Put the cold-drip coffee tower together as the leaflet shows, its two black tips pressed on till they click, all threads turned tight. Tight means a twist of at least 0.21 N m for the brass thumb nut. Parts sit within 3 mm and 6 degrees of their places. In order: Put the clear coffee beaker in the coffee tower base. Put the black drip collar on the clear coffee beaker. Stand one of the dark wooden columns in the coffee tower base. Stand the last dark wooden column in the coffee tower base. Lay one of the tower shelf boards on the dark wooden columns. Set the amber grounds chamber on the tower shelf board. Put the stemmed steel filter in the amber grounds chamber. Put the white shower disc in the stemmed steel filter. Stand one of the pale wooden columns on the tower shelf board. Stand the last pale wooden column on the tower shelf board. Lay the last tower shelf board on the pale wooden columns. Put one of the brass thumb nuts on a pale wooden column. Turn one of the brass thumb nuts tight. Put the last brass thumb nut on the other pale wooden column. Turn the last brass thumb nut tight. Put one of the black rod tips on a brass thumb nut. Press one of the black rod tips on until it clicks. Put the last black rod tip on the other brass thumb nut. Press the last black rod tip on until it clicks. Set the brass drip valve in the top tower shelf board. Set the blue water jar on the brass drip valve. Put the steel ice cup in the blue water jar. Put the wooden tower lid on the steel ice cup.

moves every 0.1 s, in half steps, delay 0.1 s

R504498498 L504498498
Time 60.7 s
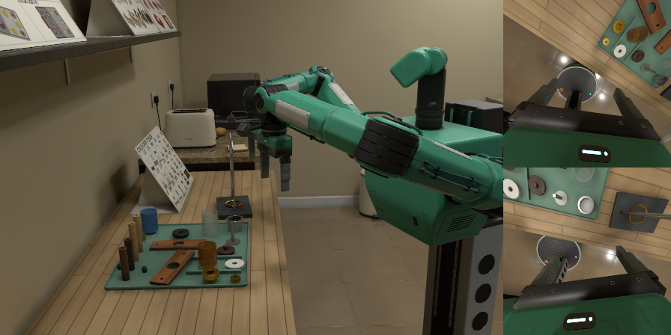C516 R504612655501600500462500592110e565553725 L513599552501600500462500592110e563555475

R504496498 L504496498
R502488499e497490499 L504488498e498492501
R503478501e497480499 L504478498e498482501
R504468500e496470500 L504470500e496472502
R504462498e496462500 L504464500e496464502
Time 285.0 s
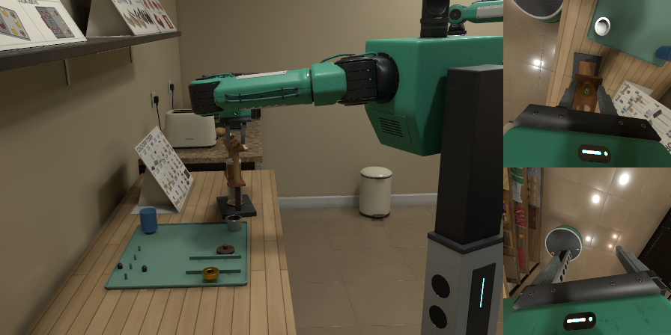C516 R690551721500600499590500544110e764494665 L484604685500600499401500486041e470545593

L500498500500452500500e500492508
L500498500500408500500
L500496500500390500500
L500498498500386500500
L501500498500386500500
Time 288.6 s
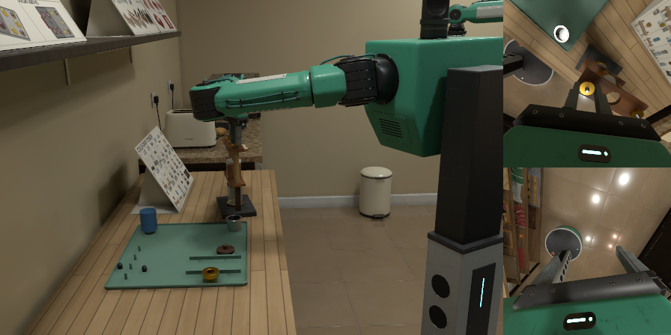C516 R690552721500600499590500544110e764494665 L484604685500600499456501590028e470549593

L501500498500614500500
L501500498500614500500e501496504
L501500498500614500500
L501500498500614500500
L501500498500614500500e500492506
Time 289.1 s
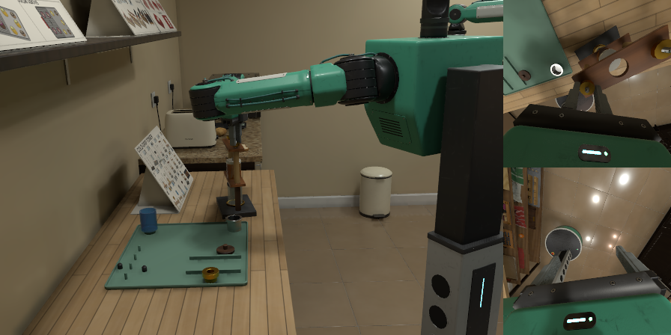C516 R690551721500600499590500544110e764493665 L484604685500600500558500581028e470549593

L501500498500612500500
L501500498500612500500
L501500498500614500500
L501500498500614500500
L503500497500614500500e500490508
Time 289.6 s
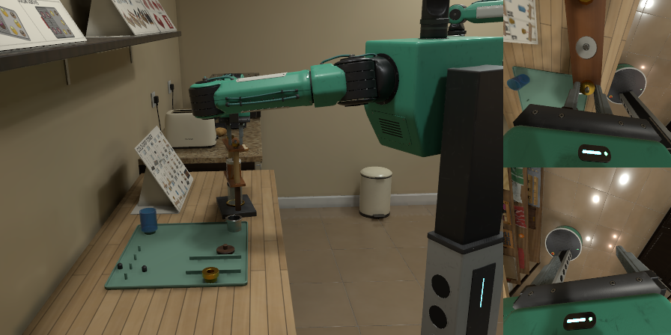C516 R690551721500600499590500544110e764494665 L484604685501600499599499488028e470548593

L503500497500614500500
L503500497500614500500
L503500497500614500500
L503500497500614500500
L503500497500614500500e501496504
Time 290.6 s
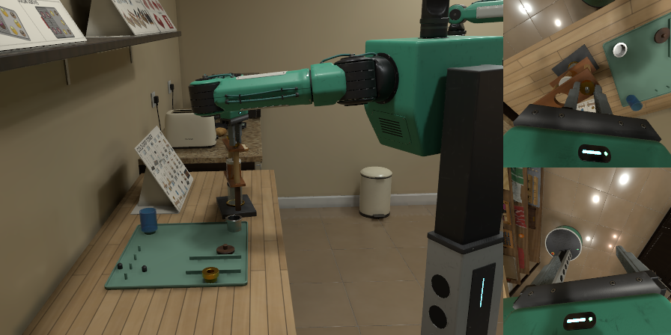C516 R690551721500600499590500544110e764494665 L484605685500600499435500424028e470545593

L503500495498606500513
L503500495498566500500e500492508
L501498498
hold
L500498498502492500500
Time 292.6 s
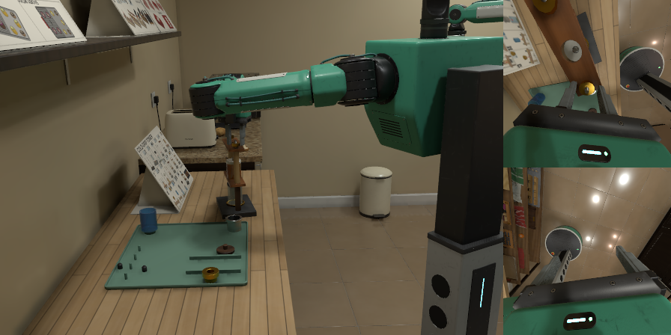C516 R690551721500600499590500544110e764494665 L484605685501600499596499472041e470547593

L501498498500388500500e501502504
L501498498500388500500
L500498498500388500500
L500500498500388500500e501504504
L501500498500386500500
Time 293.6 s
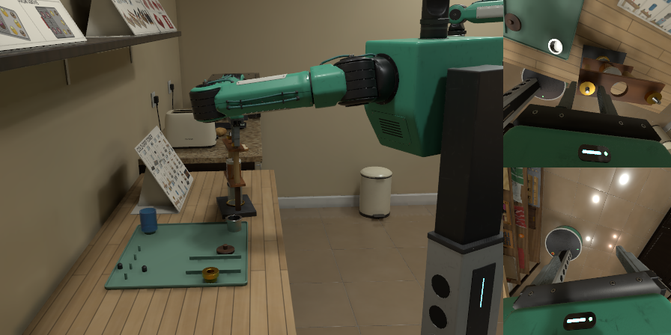C516 R690551721500600499590500544110e764494665 L484605685500600499472501596041e470550594

L501498498502394500479
L499500496500434500500
L499498496500478500500
hold
L501498496500500500500
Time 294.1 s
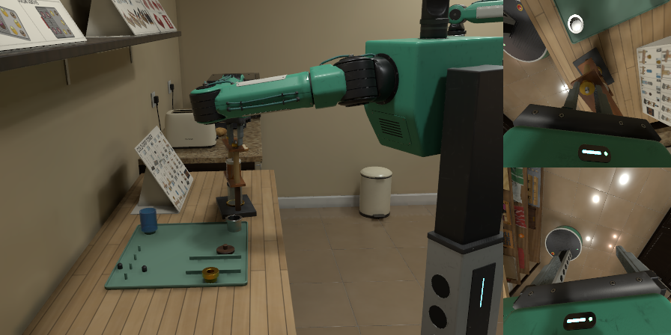C516 R690552721500600499590500544110e764494665 L484605685500600499415501553029e470551593

hold
hold
L501498496500548500500e500490506
L501498496500596500500
L501498496500614500500
L501498498500614500500
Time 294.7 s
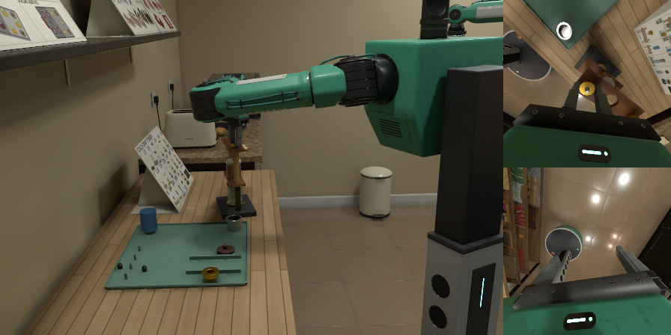C516 R690552721500600499590500544110e764494665 L484605685500600499447501585029e470550593

L501498498500614500500e500490506
L501498498500614500500
L501498498500614500500
L501498498500614500500
L501498498500614500500
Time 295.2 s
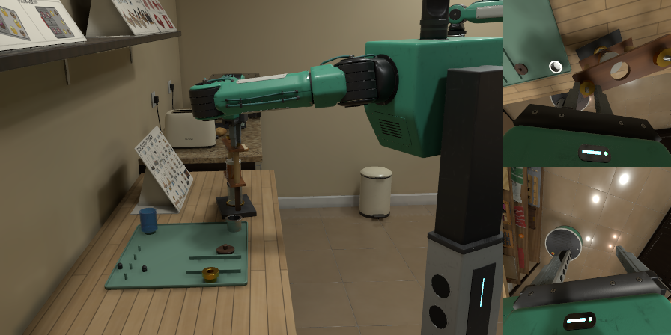C516 R690551721500600499590500544110e764494665 L484605685500600499549501587029e470549593

L501498498500612500500e500494502
L501498498500612500500
L502498500500614500500
L502498500500614500500e500492508
L502498500500614500500
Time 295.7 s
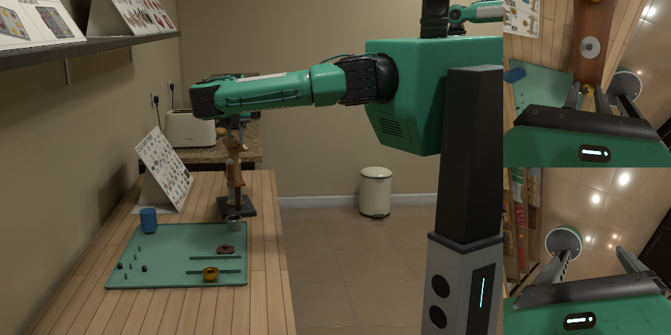C516 R690552721500600499590500544110e764494665 L484605685500600499600500498029e470548593

L502498500500612500500
L504498499500612500500
L504498499500614500500
L504498499500614500500e500496502
L503498497500614500500
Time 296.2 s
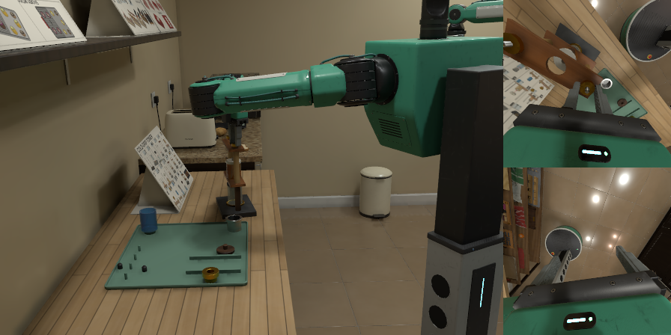C516 R690551721500600499590500544110e764494665 L484605685500600499546499411029e470547593

L503498497500614500500
L503498497500614500500e500492508
L503498497500614500500
L503498497500614500500
L503498497500612500500
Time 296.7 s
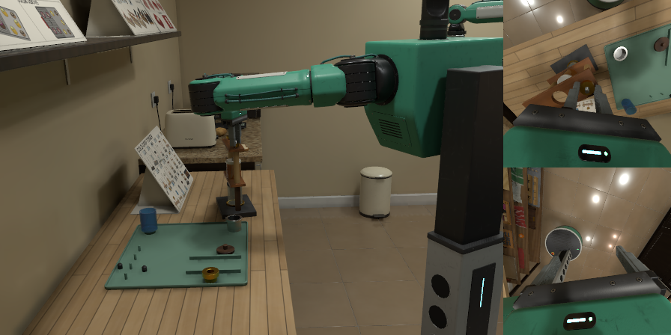C516 R690552721500600499590500544110e764494664 L484605685500600499444500417029e470545593

L503498497500614500500
L503498497500606500512e501496504
L503498497500566500500
L501498498500522500500
hold
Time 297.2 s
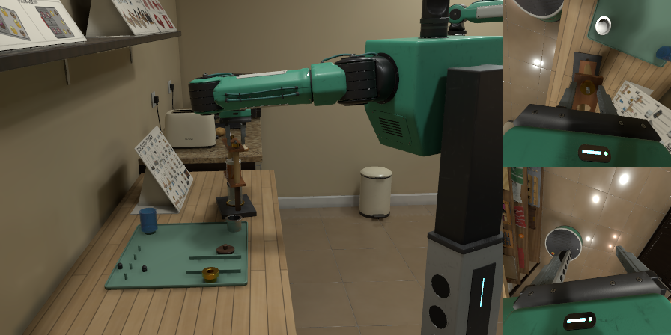C516 R690551721500600499590500544110e764494665 L484605685500600499401500486041e470545593

L500498498500492500500
L500498498500452500500
L501498498500410500500
L501498498500390500500e500502502
L501498498500388500500
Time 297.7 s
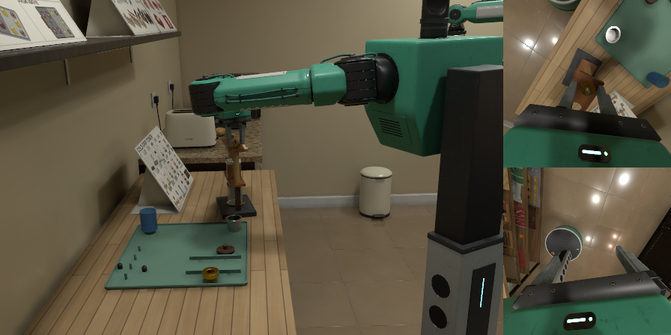C516 R690552721500600499590500544110e764494665 L484605685501600499418500443041e470546593

L501498498500388500500
L501498498500386500500e500502502
L499498496500386500500
L500498498500386500500
L501500498500388500500e501502504
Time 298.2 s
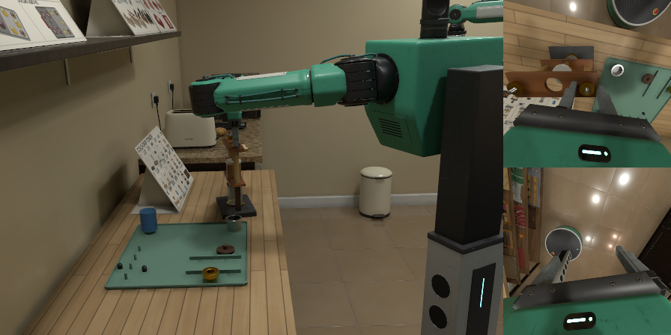C516 R690552721500600499590500544110e764494665 L484605685501600500511500401041e470546593

L501500498498388500500
L500498498500386500500
L500498498500388500500e501502504
L499498496500386500500
L501498498500386500500
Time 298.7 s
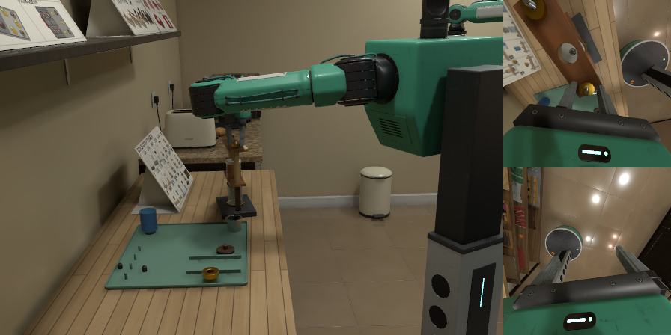C516 R690551721500600499590500544110e764494665 L484605685500600499592499462041e470547593

L501498498500388500500
L501498498500388500500e500502502
L501498498500386500500
L500498498500388500500
L500498498500386500500e501502504
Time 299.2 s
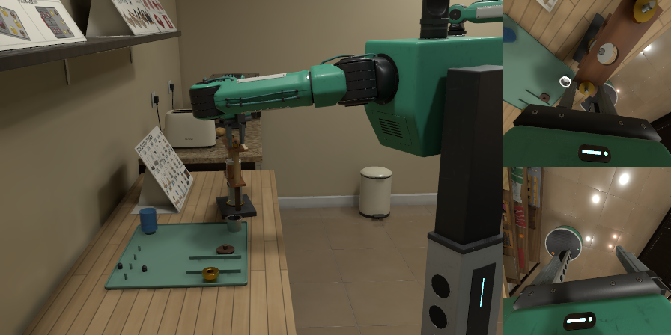C516 R690552721500600499590500544110e764494665 L484605685500600499578500563041e470548593

L501500498500386500500
L501498498500386500500
L501498498500388500500e501502504
L500498498500388502500
L499498496500386502500
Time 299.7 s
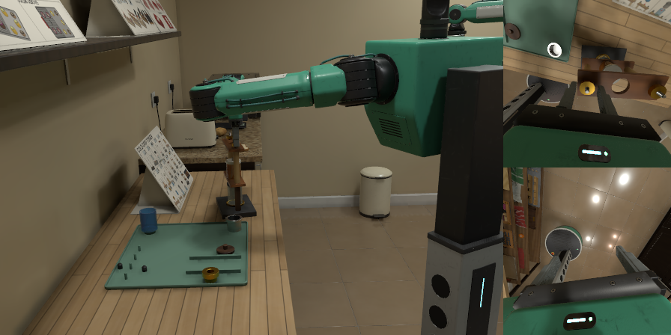C516 R690551721500600499590500544110e764494665 L484605685500600499482501598041e470549594

L501498496502386500500
L501498498502396500479e500502502
L500500498500436500500
L500498498500476500500
hold
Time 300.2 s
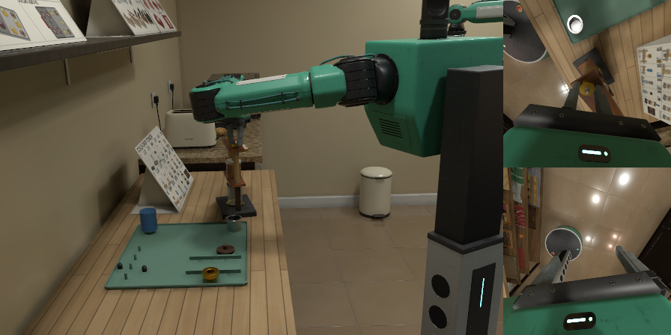C516 R690552721500600499590500544110e764494665 L484605685500600499415501553029e470550593

hold
hold
L501498498500550500500
L501498498500596500500
L501498498500612500500
L501498498500614500500e500490506
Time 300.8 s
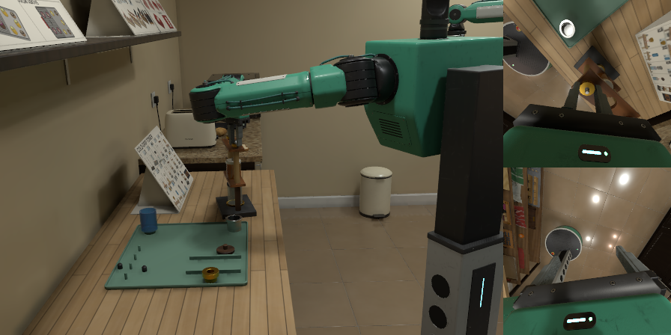C516 R690552721500600499590500544110e764494665 L484605685500600499438501579029e470550593

L501498498500614500500
L501498498500612500500
L501498498500614500500
L502498500500614500500e500496502
L502498500500612500500
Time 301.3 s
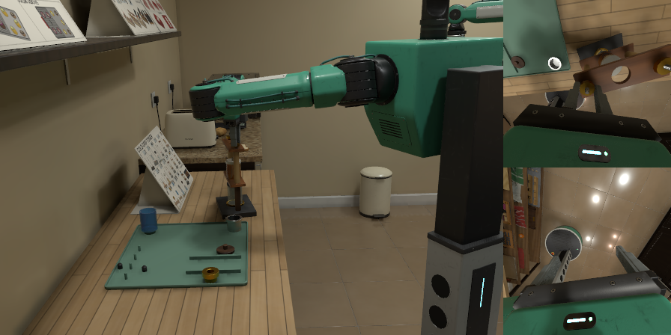C516 R690551721500600499590500544110e764494665 L484605685500600499540501592029e470549593

L502498500500614500500
L502498500500614500500e500492506
L504498499500612500500
L504498499500614500500
L504498499500614500500
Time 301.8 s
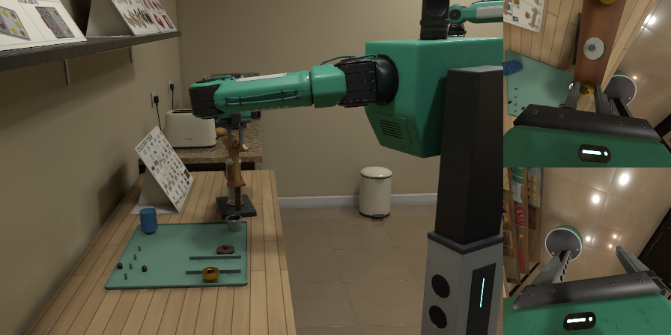C516 R690552721500600499590500544110e764494665 L484605685500600499600500509029e470547593

L503498497500614500500e501496504
L503498497500614500500
L503498497500614500500
L504498499500612500500e501498504
L504498499500614500500
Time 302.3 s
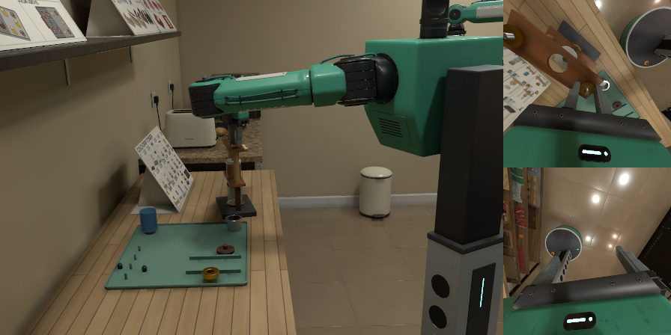C516 R690552721500600499590500544110e764494665 L484605685500600499555499416029e470547593

L504498499500614500500
L503498497500614500500e500492506
L503498497500614500500
L503498497500614500500
L503498497500614500500
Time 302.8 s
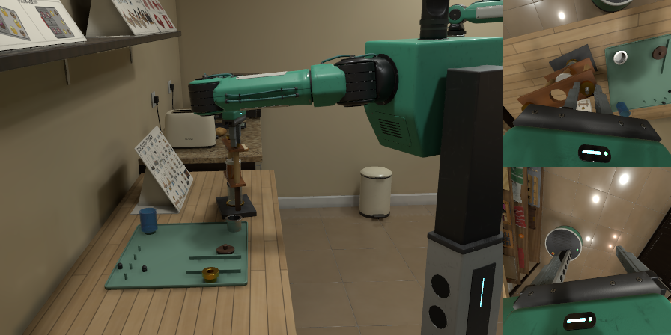C516 R690552721500600499590500544110e764494665 L484605685500600499453499412029e470545593

L503498497500614500500
L503498497500606500512e501496504
L503498497500566500500
hold
L500500498
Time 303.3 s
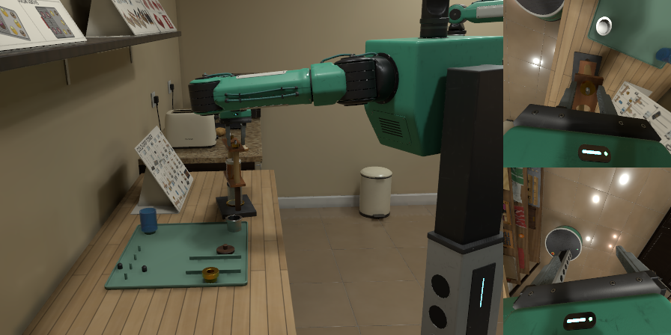C516 R690551721500600499590500544110e764494665 L484605685500600500401500485041e470545593

L498498499500492500500
L500498498500454500500
L501498498500410500500
L501498498500390500500e501502504
L501498498500386500500
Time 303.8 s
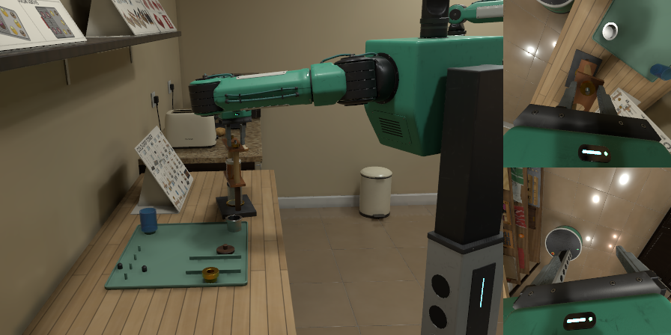C516 R690552721500600499590500544110e764494665 L484605685500600499412500453041e470546593

L500498498500386500500
L500498498500388500500e500502502
L500500498500388500500
L501498498500388500500
L501498498500386500500e500502502
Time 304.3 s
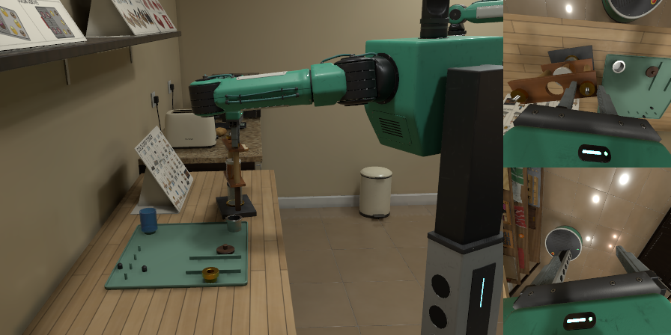C516 R690552721500600499590500544110e764494665 L484605685500600499499499400041e470546593

L501498498500386500500
L500498498500386500500
L501500498500388500500e501502504
L501498498500388500500
L500498498500386500500
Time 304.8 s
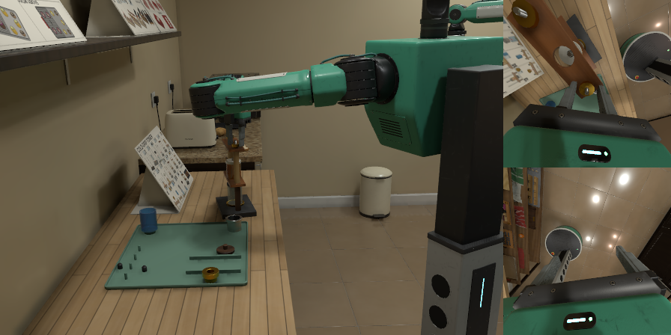C516 R690551721500600499590500544110e764494665 L484605685500600499587499451041e470547593

L500498498500386500500
L501498498500388500500e501502504
L501498498500386500500
L501498498500386500500
L501500496500388500500e500502502
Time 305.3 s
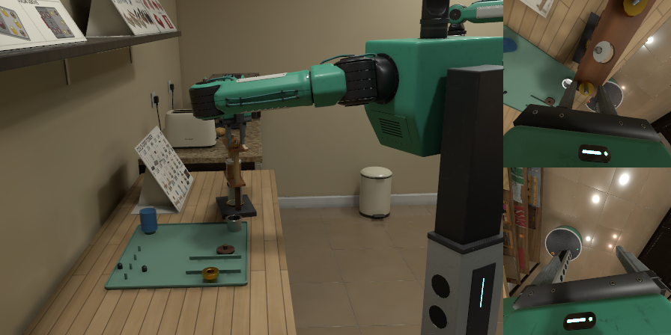C516 R690552721500600499590500544110e764494665 L484605685500600499584500554041e470548594

L499498496500388500500
L500496498502386500500
L501500498502386500500
L501500498500388500500e501502504
L500498498500388500500
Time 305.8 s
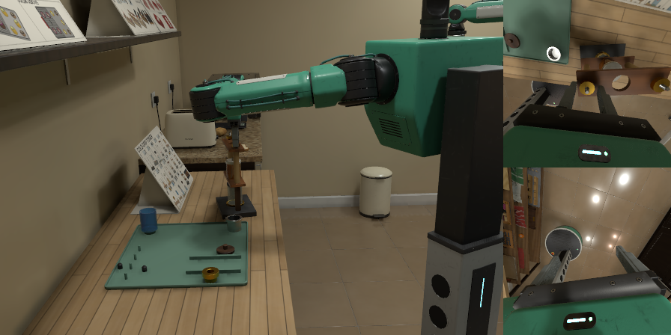C516 R690552721500600499590500544110e764494665 L484605685501600499492501600041e470550593

L500498498500386500500
L501498498500394500479
L501498498500434500500e501502504
hold
hold
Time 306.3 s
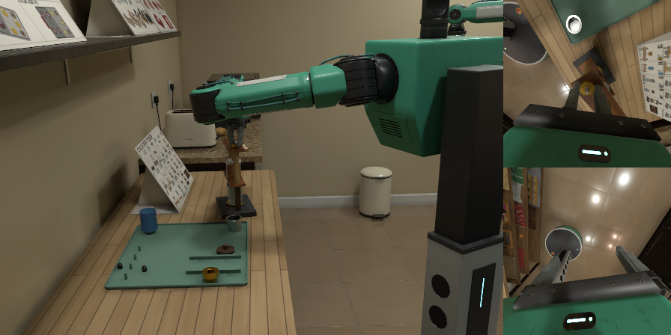C516 R690552721500600499590500544110e764494665 L484605685501600499416501554027e470551593

L501498498500500500500
hold
L501498498500500500490
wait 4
L501498498500548500500
L501498498500596500500
L501498498500612500500e500490506
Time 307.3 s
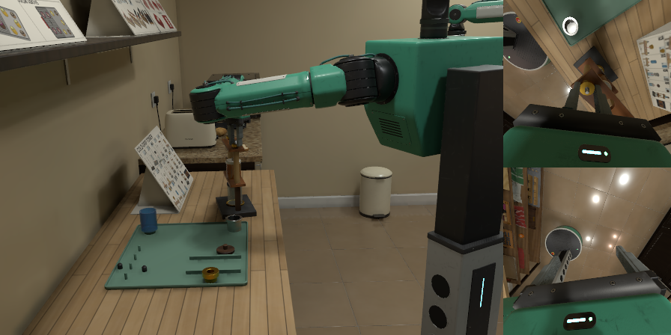C516 R690552721500600499590500544110e764494665 L484605685501600499431501572027e470551593

L501498498500612500500
L501498498500614500500
L501498498500614500500
L501498498500612500500e500496502
L501498498500612500500
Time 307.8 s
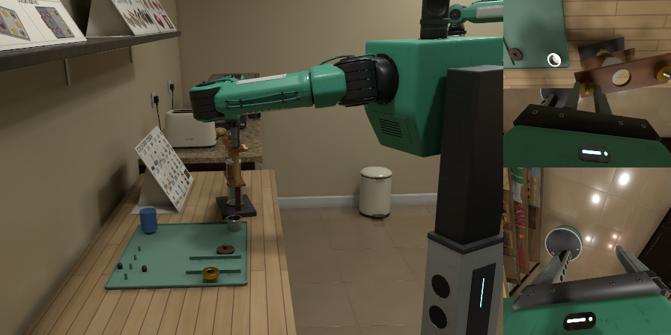C516 R690551721500600499590500544110e764494665 L484605685500600499530501595027e470549593

L502498500500614500500
L502498500500614500500e500492506
L502498500500612500500
L502498500500612500500
L502498500500614500500
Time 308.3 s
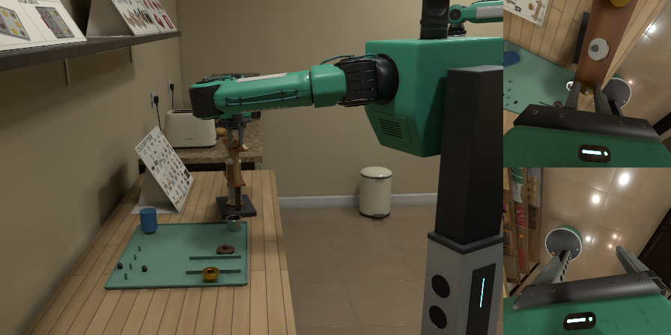C516 R690551721500600499590500544110e764494665 L484605685500600499598500520027e470548593

L502498500500614500500e500496502
L504498499500612500500
L504498499500614500500
L504498499500614500500e500492506
L504498499500612500500
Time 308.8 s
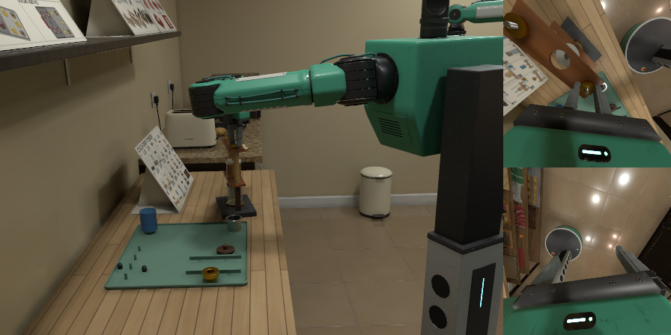C516 R690551721500600499590500544110e764494665 L484605685500600499564499423027e470547593

L504498499500614500500
L504498499500614500500
L504498499500614500500
L504498499500608498500e501496504
L501498498500480500500
